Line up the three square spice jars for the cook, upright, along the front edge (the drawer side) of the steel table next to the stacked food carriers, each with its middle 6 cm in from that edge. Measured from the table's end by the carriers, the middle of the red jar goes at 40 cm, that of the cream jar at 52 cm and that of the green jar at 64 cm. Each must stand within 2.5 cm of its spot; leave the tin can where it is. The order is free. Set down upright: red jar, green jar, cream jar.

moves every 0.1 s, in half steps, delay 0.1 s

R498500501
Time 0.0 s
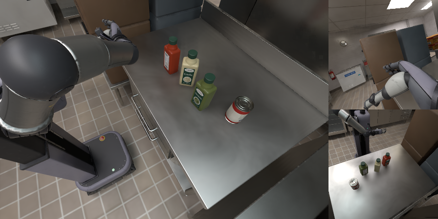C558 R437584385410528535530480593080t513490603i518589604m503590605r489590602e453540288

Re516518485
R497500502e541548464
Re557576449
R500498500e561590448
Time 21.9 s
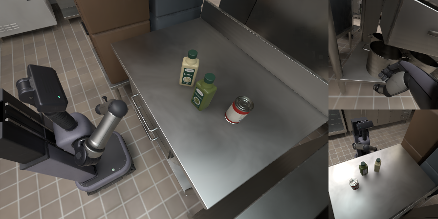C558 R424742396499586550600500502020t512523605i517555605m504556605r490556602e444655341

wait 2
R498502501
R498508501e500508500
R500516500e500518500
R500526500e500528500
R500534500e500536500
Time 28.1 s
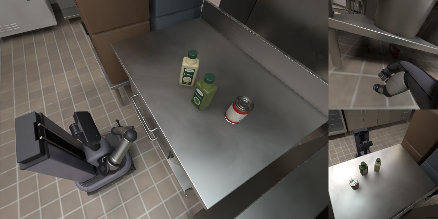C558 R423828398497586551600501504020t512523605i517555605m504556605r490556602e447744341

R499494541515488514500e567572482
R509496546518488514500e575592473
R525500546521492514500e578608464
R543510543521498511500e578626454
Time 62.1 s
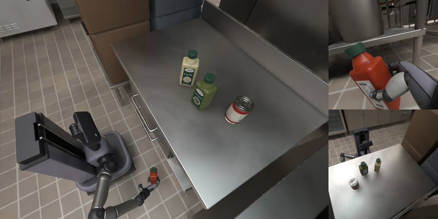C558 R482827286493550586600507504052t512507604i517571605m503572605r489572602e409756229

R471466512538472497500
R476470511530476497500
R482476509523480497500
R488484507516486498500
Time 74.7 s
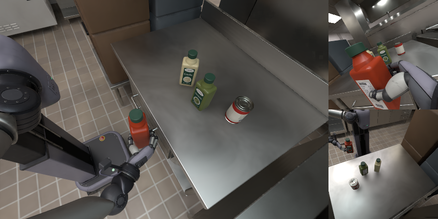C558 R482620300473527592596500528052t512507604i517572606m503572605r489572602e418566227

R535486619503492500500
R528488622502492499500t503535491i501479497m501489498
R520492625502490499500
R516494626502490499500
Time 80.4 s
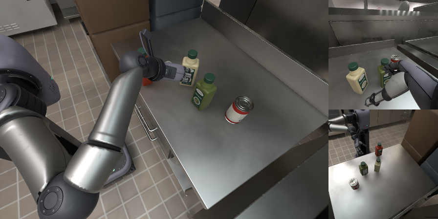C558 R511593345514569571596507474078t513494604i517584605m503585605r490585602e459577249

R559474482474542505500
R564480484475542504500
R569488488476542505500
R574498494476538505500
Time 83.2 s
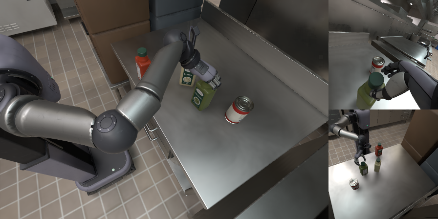C558 R541603345533587537574500433054t513509605i517575606m504578605r490578602e474573278

Rm500501500
hold
hold
Rt500505500i500495500m500496500r500497500
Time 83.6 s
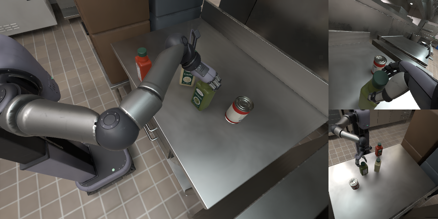C558 R542606346533587537574500433064t513501604i517578605m503578605r490578602e474573279

Rt500513500i500487500m500488500r500489500
Ri500487500m500488500r500489500
Rt500511500i500487500m500488500r500489500
Rt500510500i500488500m500488500r500488500
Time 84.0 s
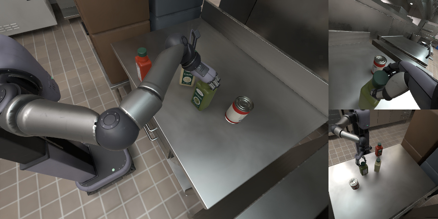C558 R543606346533587537574500433039t513513604i517565605m503566606r490567603e474573279

Rt500506500i500501500m500501500r500489500
Rt501513498i500494499m500497499r500496500
R497500502t502529492i500486496m500493497
R498496501t504537485i499476493m500486495
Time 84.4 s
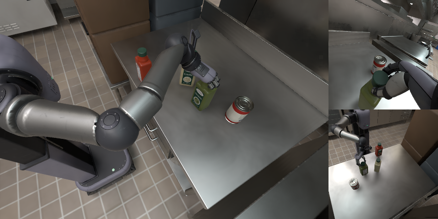C558 R542606346533587537574500433036t513516605i518564605m503566606r490559603e474573279

R498484501
R497468500t504537484i499473491m501484495r500497500
R492450499
R485442496
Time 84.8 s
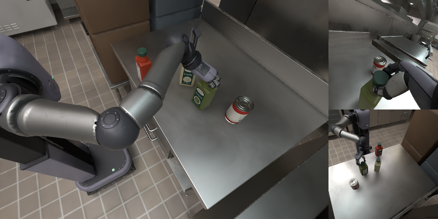C558 R543603346533587537574500433034t512518604i517564605m502565605r490558603e474572280

R485450496t505537484r500493498
hold
R494484499r500495498
Rt505538483m501485496r500497499
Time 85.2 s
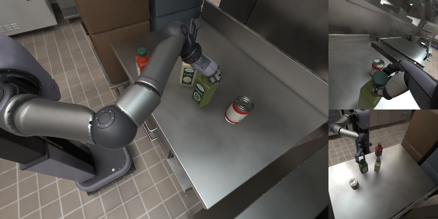C558 R541597346533587537574500433034t513517605i518563605m503564605r489555602e474570279

hold
hold
hold
hold
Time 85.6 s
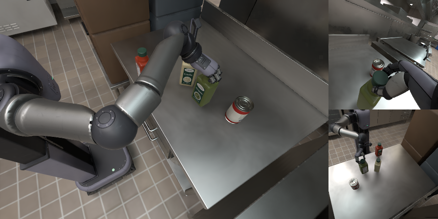C558 R541597346533587537574500433034t513517604i518563605m502564605r489555602e474570279

R496494498
hold
R494492499
hold
hold
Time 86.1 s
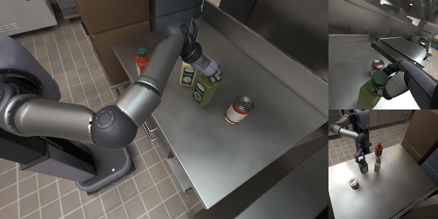C558 R541597346533587537574500433034t513517604i518563605m502564605r489555602e474570279

hold
R481496495
R464496485502502499500
R434494472
R407494460500504500500t503538483r501499500
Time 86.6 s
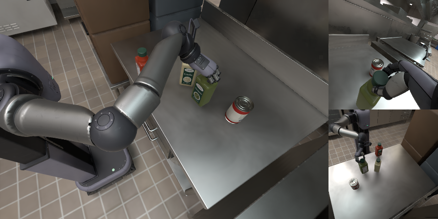C558 R539597345533587537574500433034t513517604i518563605m502564605r489555602e473570277

R385494451500504500500e476508428
R373496446500504500500e472512431
R369504444500504500500
R374514447498506501500
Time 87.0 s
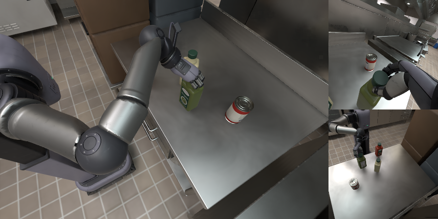C558 R523597338535586537573500431034t512517604i518563605m502564606r490556602e469571266

R397528457
R427536470
R457536483
R480528493
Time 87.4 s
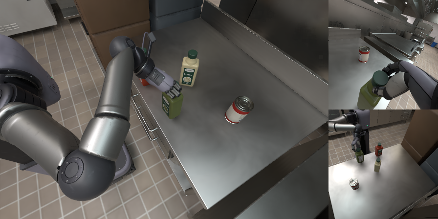C558 R506601330535587535571500430034t512517604i518563605m502564606r490556602e465573258

R490516497
R496506501
R496500501
hold
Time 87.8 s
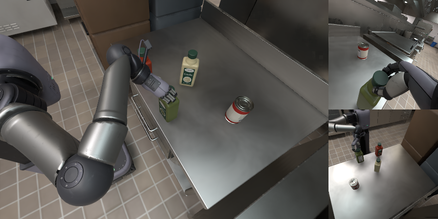C558 R504605329535587535571500429034t512517604i518563605m502564606r490556602e464574256

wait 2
Rt503530490i499480495m501488497
R498494501t501511498i500493499m501496499r500499500
R498482501t500499500i500501500m500501500r500501500
R498466504t500498500i500502500m500502500r500503500
R501442512t500498500i500504500m500504500r500504500
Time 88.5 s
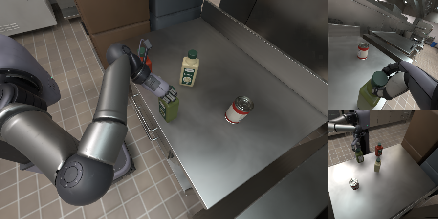C558 R504603329535587535571500429037t512515605i518565606m503565606r490557602e464573257

R506426528t500496500i500504500m500505500r500505500
R520424555t501488500i500511500m500511500r500515500
R531434584t501486500i500513500m500513500r500515500e533452586
R542454609502502499500i500508500m500508500r500514500e530440603
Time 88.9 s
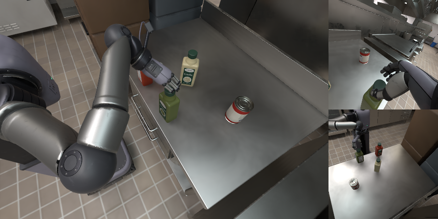C558 R506592337535587535571500429057t512506605i518575606m503575606r490570603e468568265

R548470622t500495500r500508499
R550484628500502497500
R550494628500502497500r500502500
R548504622m501499500
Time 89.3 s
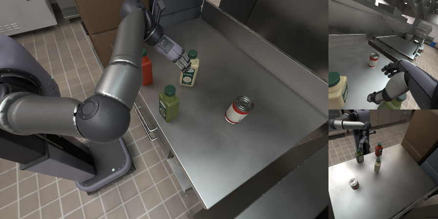C558 R515588357536587535570500429065t512500605i518578606m503578606r490578602e472560285

R543510613502502499500
R533512590
R522510566
R512506536
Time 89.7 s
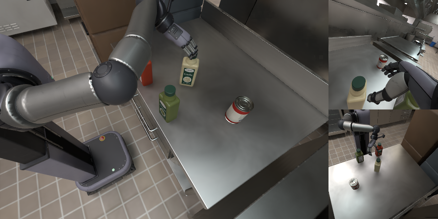C558 R521589371536587535569500428064t512501605i518578606m504578606r490578602e473559299

hold
hold
hold
hold
hold
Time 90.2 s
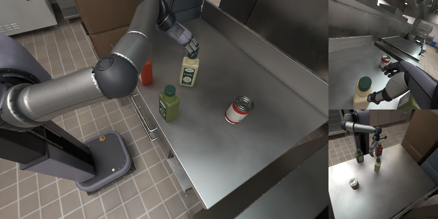C558 R523590375536586535569500428064t512501605i518578606m504578606r490578602e473560303

hold
hold
R498500501
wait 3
R501508504
R507520510
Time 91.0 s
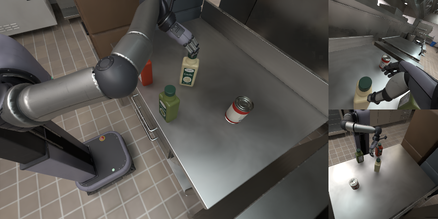C558 R523591375536586535569500428064t512501605i518578606m504578606r490578602e473560303

R515538516
R521550524
R524560525
R524560525
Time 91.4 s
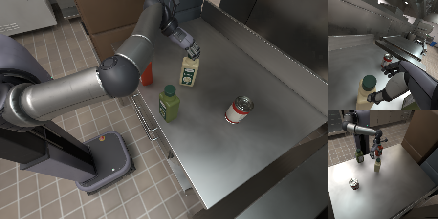C558 R526597377536586535569500428064t512501605i518578606m504578606r490578602e473562306

R519550521
R513536518
R506520511
hold
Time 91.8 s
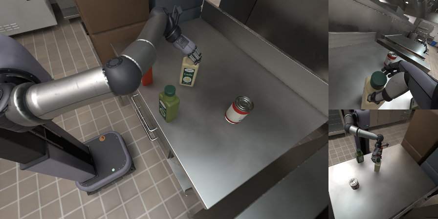C558 R529605381536587535569500428064t512501605i518578606m504578606r490578602e473567310

R498502501
hold
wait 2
Rt500507500i500493500m500492500r500492500
Rt500511500i500490500m500489500r500489500
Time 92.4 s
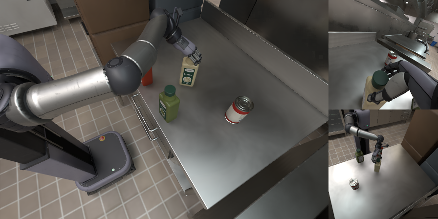C558 R530606381536586535569500428062t512502605i518576606m504576606r490577602e473567311

Ri500490500m500488500r500489500
Rt500510500i500490500m500488500r500488500
Rt500509500i500488500m500488500r500488500
Rt500510499i500489499m500499499r500495500
